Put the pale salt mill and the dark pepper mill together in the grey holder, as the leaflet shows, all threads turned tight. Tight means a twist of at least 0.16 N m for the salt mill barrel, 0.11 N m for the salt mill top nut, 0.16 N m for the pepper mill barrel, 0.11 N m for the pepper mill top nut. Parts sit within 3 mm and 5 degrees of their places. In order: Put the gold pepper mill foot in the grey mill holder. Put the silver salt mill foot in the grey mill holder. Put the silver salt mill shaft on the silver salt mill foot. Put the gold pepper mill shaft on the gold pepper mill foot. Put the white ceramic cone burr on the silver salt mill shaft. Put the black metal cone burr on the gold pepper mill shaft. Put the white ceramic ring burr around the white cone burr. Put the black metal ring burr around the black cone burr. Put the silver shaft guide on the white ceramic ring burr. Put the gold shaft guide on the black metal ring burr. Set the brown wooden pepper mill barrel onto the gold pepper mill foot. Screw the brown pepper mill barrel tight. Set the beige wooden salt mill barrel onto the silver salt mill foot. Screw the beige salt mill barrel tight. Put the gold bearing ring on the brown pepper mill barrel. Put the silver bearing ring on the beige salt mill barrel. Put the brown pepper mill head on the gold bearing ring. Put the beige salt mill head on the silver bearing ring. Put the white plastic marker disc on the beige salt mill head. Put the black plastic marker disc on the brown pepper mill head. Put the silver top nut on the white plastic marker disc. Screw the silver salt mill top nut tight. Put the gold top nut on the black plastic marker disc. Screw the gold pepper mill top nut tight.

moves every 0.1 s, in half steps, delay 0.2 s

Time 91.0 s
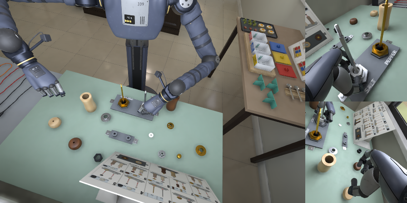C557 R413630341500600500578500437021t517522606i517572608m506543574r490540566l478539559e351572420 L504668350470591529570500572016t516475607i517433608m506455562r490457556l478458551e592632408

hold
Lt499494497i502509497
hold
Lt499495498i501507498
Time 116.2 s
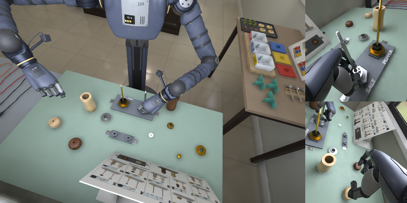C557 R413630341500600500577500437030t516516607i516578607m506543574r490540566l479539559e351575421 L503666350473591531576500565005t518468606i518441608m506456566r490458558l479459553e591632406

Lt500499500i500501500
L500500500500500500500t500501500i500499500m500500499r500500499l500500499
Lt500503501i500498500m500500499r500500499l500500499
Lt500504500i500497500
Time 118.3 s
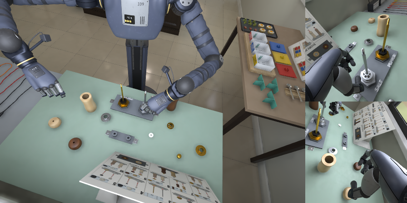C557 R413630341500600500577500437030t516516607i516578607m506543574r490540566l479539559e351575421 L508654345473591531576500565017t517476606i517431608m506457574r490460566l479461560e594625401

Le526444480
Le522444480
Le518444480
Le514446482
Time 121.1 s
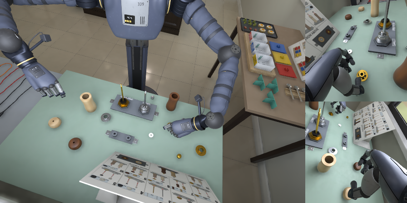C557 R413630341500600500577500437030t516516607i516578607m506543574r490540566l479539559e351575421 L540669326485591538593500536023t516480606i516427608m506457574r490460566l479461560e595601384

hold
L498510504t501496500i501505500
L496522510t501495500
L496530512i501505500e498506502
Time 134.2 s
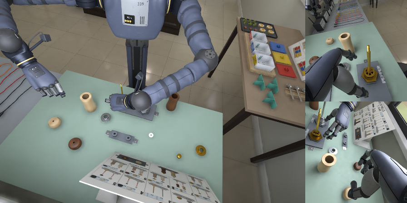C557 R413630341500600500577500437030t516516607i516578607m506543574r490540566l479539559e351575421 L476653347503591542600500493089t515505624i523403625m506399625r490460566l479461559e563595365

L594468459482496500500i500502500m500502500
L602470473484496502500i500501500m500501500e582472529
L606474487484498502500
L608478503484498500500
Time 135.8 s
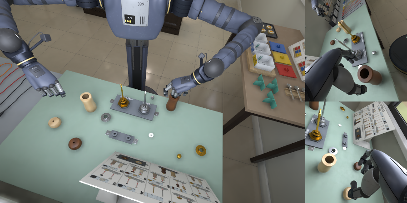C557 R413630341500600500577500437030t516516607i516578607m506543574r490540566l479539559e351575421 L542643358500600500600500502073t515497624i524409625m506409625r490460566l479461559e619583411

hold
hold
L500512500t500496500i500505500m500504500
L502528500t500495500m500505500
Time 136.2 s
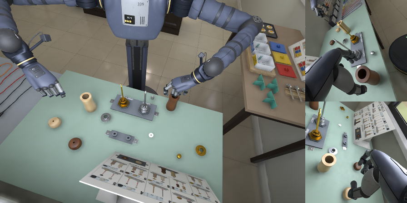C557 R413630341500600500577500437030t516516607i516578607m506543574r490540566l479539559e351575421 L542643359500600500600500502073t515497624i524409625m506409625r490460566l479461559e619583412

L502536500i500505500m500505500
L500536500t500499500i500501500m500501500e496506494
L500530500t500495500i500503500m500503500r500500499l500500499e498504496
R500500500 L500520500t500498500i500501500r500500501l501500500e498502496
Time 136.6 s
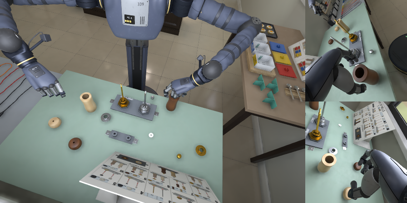C557 R413630341500600500577500437030t516516607i516578607m506543574r490540566l479539559e351575421 L542648358500600500600500502064t515493624i523414625m506413625r490460566l479461559e619584412

L500510502t500496500i500503500r500500499
Lt500501500i501500500r500500501l500500501
Lt500501500
Li500499500
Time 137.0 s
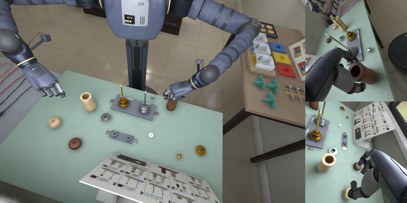C557 R413630341500600500577500437030t516516607i516578607m506543574r490540566l479539559e351575421 L542653358500600500600500502059t515490624i523416625m506416625r490460566l479461559e619585411

Lt500496500i500505500m500504500
Lt500495500m500505500
Li500505500m500505500
Lt500496500i500505500m500505500
Lt500496500i500505500m500505500
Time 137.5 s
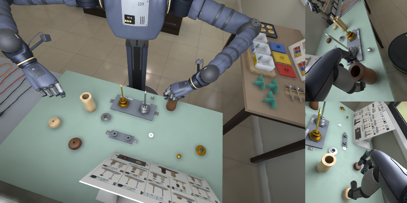C557 R413630341500600500577500437030t516516607i516578607m506543574r490540566l479539559e351575421 L542653359500600500600500502052t515487624i524421625m506420625r490460566l478461560e619585411

Lt500496500i500505500m500505500
Lt500499500i499500500m500501500
Lt500492499i499503500m500503499r500500499l501500499
Lt501484497i499507499m500506498r500500497l501500497
Lt501479496i499510498m500509497
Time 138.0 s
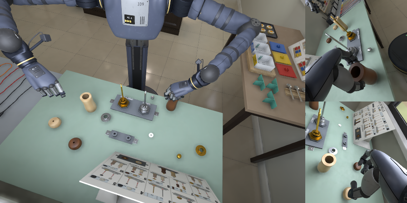C557 R413630341500600500577500437030t516516607i516578607m506543574r490540566l479539559e351575421 L542653359500600500600500502047t515486625i524424625m506424626r490460566l478461560e619585411

Li499510498r500500497
Lt501480496i499512498m500511497r500500497l501500497
hold
Lr500500497
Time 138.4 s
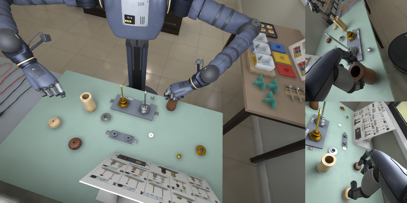C557 R413630341500600500577500437030t516516607i516578607m506543574r490540566l479539559e351575421 L542653358500600500600500502044t515483624i524424625m506424625r490460563l479461557e619585411

Lt502479496r500500497l500500498
hold
L498488502r500499497l500499498
L494474506
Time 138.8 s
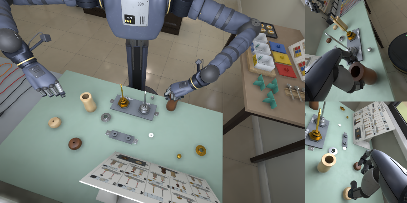C557 R413630341500600500577500437030t516516607i516578607m506543574r490540566l479539559e351575421 L542653359500600500600500502044t515483624i524424625m506424625r490460560l479461554e619585411

L482460516
L468450526r499499499l500499499
L450438531
L436428529
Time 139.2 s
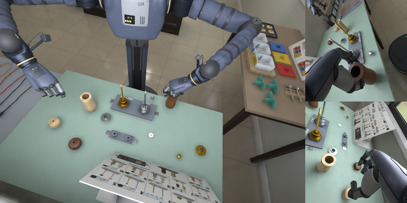C557 R413630341500600500577500437030t516516607i516578607m506543574r490540566l479539559e351575421 L539647361500600500600500502044t515483624i524424625m506424625r490459558l479460552e619583411

L426426523r500499499l500499499
L422426517e471478444
L418426511e463470434
L418428509
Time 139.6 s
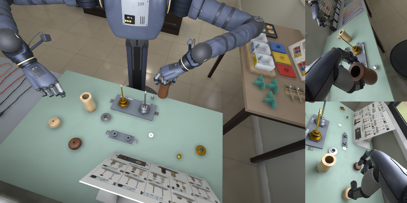C557 R413629341500600500577500437030t516516607i516578607m506543574r490540566l479539559e351575421 L525632366500600500600500502044t515483624i524424625m506424625r490458557l478459551e617580407

L416432505
L414434501
L410436497
L410438491e425454433
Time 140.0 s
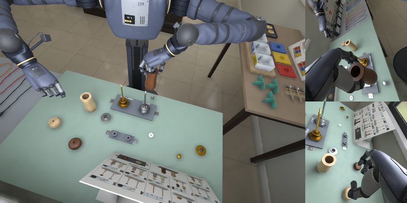C557 R413630341500600500577500437030t516516607i516578607m506543574r490540566l479539559e351575421 L507617368500600500600500502044t515483624i524424625m506424625r490458556l478458551e608574392

L410446485
L412456481
L422472475
L436486471
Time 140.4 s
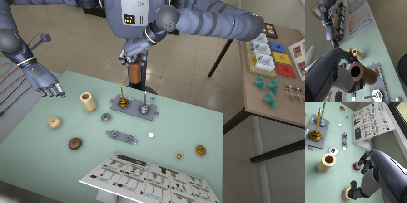C557 R413630341500600500577500437030t516516607i516578607m506543574r490540566l479539559e351575421 L488604365500600501600500502044t515483624i524424625m506424625r490458556l478458551e592565377

L456500472
L474508476
L490508486
hold
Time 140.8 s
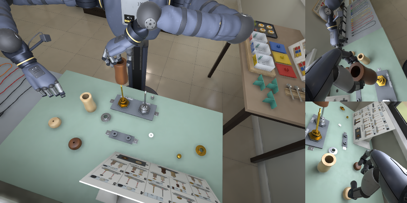C557 R413630341500600500577500437030t516516607i516578607m506543574r490540566l479539559e351575421 L476602360500600501600500502044t515483624i524424625m506424625r490458556l478458551e579563369

L500500502
hold
hold
L500510500
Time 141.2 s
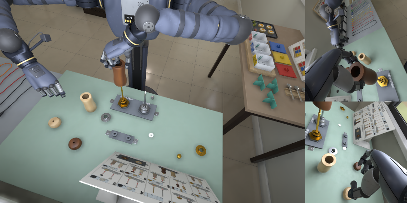C557 R413630341500600500577500437030t516516607i516578607m506543574r490540566l479539559e351575421 L475603358500600500600500502044t515483624i524424625m506424625r490458556l478458551e577564368

L498520502502500498500
L498526502e498506498
L500526500e502504500
L502530500
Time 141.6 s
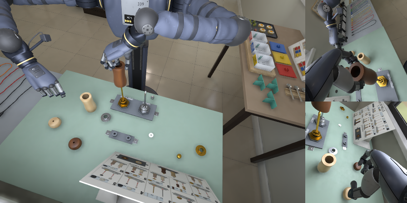C557 R413630341500600500577500437030t516516607i516578607m506543574r490540566l479539559e351575421 L475606359501600501600499502044t515483624i524424625m506424625r490458556l478458551e577565368

L500534502
L500544502
L500552500
L502564500
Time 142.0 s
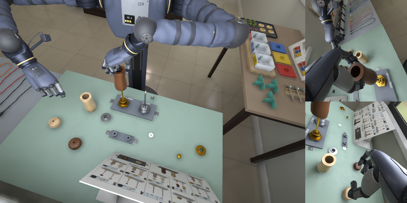C557 R413630341500600500577500437030t516516607i516578607m506543574r490540566l479539559e351575421 L475613359501600501600499502044t515483624i524424625m506424625r490458556l478458551e577567368

L502572500
L500574500e502534500
L500568500e498532500
L500558500t503479496m500510498r500499499e498526500
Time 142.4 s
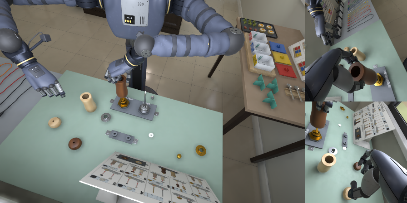C557 R413630341500600500577500437030t516516607i516578607m506543574r490540566l479539559e351575421 L475627358501600501600499502044t515483624i524424625m506424625r490458556l478458551e577575368

L500548500
L500534500
L502524502
L500514500
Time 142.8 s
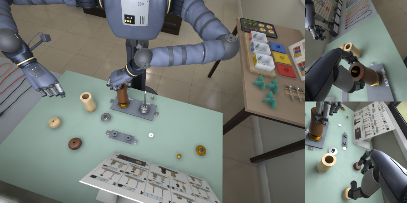C557 R413630341500600500577500437030t516516607i516578607m506543574r490540566l479539559e351575421 L475639358501600501600499502044t516484624i524424625m506425625r490457556l478458551e576581368

L500512500
L500510500
L500508502
L500506500
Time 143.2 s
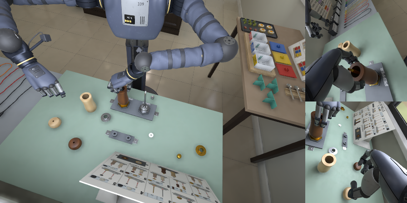C557 R413630341500600500577500437030t516516607i516578607m506543574r490540566l479539559e351575421 L475643358501600501600499502044t516484624i524424625m506425625r490457556l478458551e576583368

L500504500
L500502500
hold
hold
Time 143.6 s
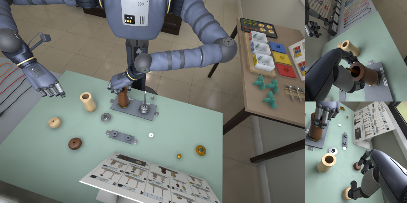C557 R413630341500600500577500437030t516516607i516578607m506543574r490540566l479539559e351575421 L475644358501600501600499502044t516484624i524424625m506425625r490457556l478458551e576584368

L502502502498500502500
L502502502498506502500
L502502500498532500500
L500500500498560500500t500479496e476534496
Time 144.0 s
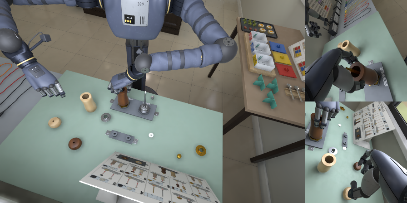C557 R413630341500600500577500437030t516516607i516578607m506543574r490540566l479539559e351575421 L475645358500600500600500501044t516484624i524424625m506425625r490457556l478458551e576584368

L500500500500580500500
L500500500502592500500
L500500500500602500500
L500500500500606500500
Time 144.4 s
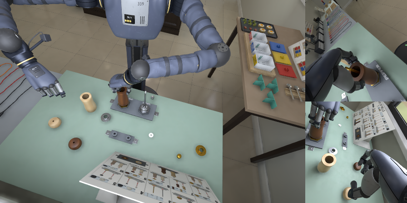C557 R413630341500600500577500437030t516516607i516578607m506543574r490540566l479539559e351575421 L475645358500600500590500457044t516484624i524424625m506425625r490457556l478458551e572590367

L498500500500606500500
L498500500500604500500e400480483
L500500500498604500500
L500500500498606498500e404474495
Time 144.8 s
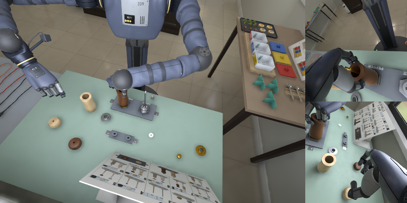C557 R413630341500600500577500437030t516516607i516578607m506543574r490540566l479539559e351575421 L475645359499600500535501406044t516484624i524424625m506425625r490457556l478458551e555593363

L500500500498606498500
L500500500498606498500e422474503
L500500498498606500500
L500500498498606500500
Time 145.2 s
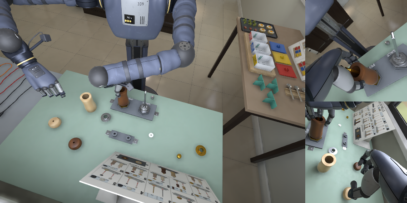C557 R413630341500600500577500437030t516516607i516578607m506543574r490540566l479539559e351575421 L475645359499600501460500409044t516484624i524424625m506425625r490457556l478458551e536588362

L500500500498588498500
L500500498498550498500
hold
hold
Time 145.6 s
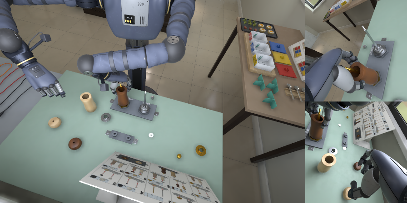C557 R413630341500600500577500437030t516516607i516578607m506543574r490540566l479539559e351575421 L475645359500600501411501454044t516484624i524424625m506425625r490457556l478458551e526584363

L500500500
hold
hold
Lt500481497i499510499m500509498
L500500500498498500500t500491499i500505499m500504499
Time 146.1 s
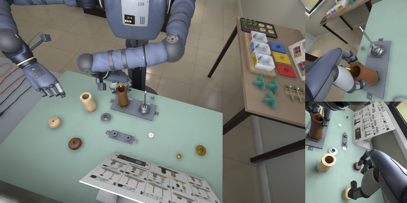C557 R413630341500600500577500437030t516516607i516578607m506543574r490540566l479539559e351575421 L475645359500600501410500456044t516484624i524424625m506425625r490457556l478458551e525584363

Lt500501500i500499500m500499500
L500502500500498500500t500502500i500498500m500498500
L500502500500498500500t500503500i500497500m500497500
L500500500500490500500t500504500i500497500m500497500
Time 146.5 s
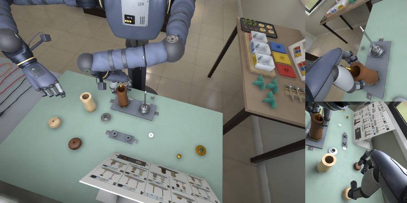C557 R413630341500600500577500437030t516516607i516578607m506543574r490540566l479539559e351575421 L475645359500600500410500456047t516485624i525423625m506423626r490457556l478458551e525584363

L500500500500454502500t500505500i499495500m500494500r500501502l500501501
L500500500500416502500r500502506l501502505e530520496
L502500498500398500500t500502500m500497500r500501504l500501504
L502500498500394500500r500502504l501502504e558518495
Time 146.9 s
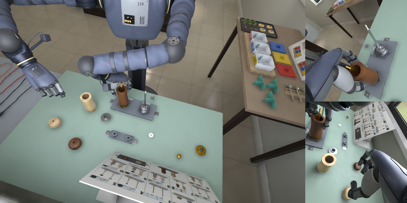C557 R413630341500600500577500437030t516516607i516578607m506543574r490540566l479539559e351575421 L474645359500600500423500436056t515489624i524418626m506418626r490458557l478459551e526585363

L502500500500394500500r500501505l500501504
L502500502500394502500e584516497
L500500502500394502500r500499503
L502498500500394502500r500500502l501500502
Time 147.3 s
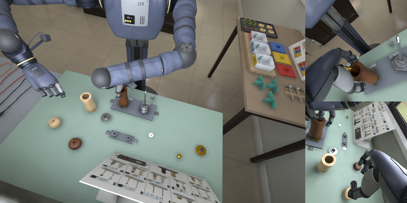C557 R413630341500600500577500437030t516516607i516578607m506543574r490540566l479539559e351575421 L475645358501600500490500400059t515490624i524416625m506416626r490460563l478461557e538589362

L502498500500394502500t500499500e602510515
L502500500500394502500
L500500502500396502500e590490521
L500500502500398502500
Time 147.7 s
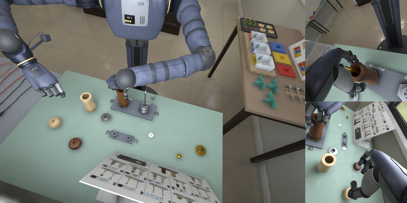C557 R413630341500600500577500437030t516516607i516578607m506543574r490540566l479539559e351575421 L475645358501600500563499423059t515490624i524416625m506416626r490460566l479461560e558592363

L500498502498408502500
L500500502498416502500
L500500502500420502500e528500512
L500500502500420500500e518534514
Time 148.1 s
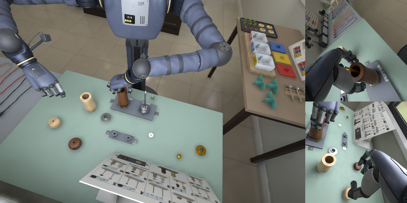C557 R413630341500600500577500437030t516516607i516578607m506543574r490540566l479539559e351575421 L475645358501600500597499476058t515490624i524416625m506416626r490460566l479461560e574589368

L500500502500416500500
L500500500500410500500
L498498500500402500500
L498498500498398500500
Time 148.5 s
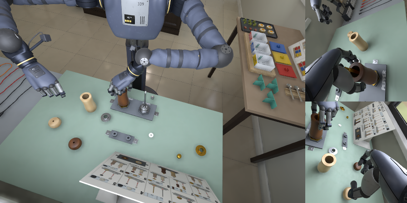C557 R413630341500600500577500437030t516516607i516578607m506543574r490540566l479539559e351575421 L475645358500600500591500542058t515490624i524416625m506416626r490460566l479461560e578593370

L498500500498394498500
L498502500500392498500
L500500502500392498500e394524485
L500500504500396498500e394482477
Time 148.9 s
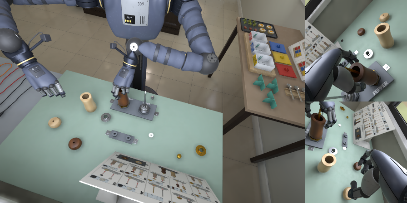C557 R413630341500600500577500437030t516516607i516578607m506543574r490540566l479539559e351575421 L475645358499600500537500593058t515490624i524416625m506416626r490460566l479461560e567602369

L500500502500400496500e400440471
L500500500500420496500e418426475
L502498500500458496500e456448486
hold
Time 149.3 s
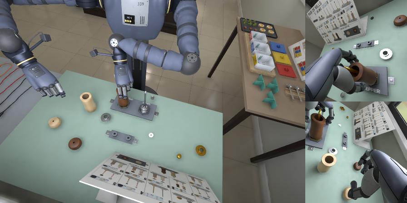C557 R413629341500600500577500437030t516516607i516578607m506543574r490540566l479539559e351575421 L474645358499600500464500593058t515490624i524416625m506416626r490460566l479461560e546600364

L504500500500498498500
L502500500
hold
Lt500495500i500505500m500505500
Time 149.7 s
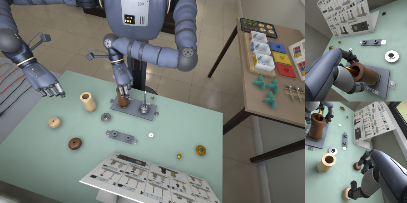C557 R413630341500600500577500437030t516516607i516578607m506543574r490540566l479539559e351575421 L475645358500600499454500589058t515490624i524416625m506416626r490460566l479461560e541594363

L500500500500502500500e498488498
Lm500506500e500482496
L502498500502502500500t500496500i500505500m500506500
L500498500502504500500t499496500i500505500m500506500
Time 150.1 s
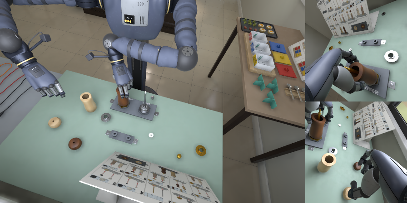C557 R413630341500600500577500437030t516516607i516578607m506543574r490540566l479539559e351575421 L475645358500600499455501589050t516486624i524421626m506420626r490460566l479461560e541593362

Lt499501500i500505500m500500499
L500500502t500494499i500502499m500503498
L500500502500502500500t501486498i499505499m500507498r500500497l500500498
L500500502500522500500t501478496i499508499m500511498l500500497
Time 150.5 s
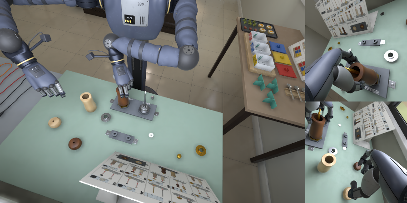C557 R413630341500600500577500437030t516516607i516578607m506543574r490540566l479539559e351575421 L475645358500600500456500590048t515486625i524424626m506423626r490460566l479461560e541592362

L500500500500562500500i499509499r500500497l501500497
L502500500500594500500t501480496i499511498m500512497r500500497l501500497e578454497
L502500500500608502500r500500497
L502500500500608502500r500500497l500500498e602456511
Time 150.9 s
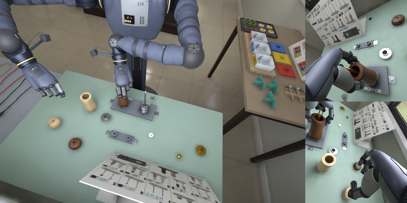C557 R413630341500600500577500437030t516516607i516578607m506543574r490540566l479539559e351575421 L474645358501600500485500599045t516483624i524423625m506423625r490460563l479461557e546589362

Re498496500 L500500500500608500500r500500497l500500498
L500500500500606500500
L500500502502600502500t500479496r500499497l500499498
L502500502502592502500
